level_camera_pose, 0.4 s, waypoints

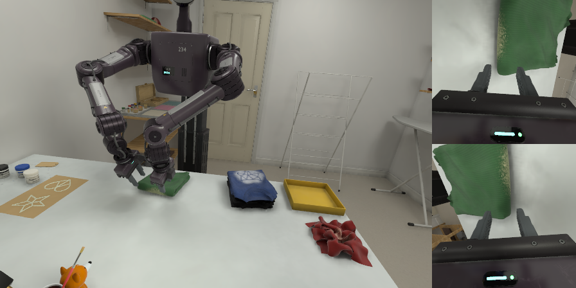R -293 478 828, 24 89 39, -26 45 -86, 45. L -172 477 793, 1 89 46, 26 -45 86, 45. Base. Camera 548, 2 34 94, 100 -7 0
R427619457524589539474545414045 L457619448501589546526455586045 B500500500

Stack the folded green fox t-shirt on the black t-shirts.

R428631462525588541475547415045 L459631453501588548525453585045
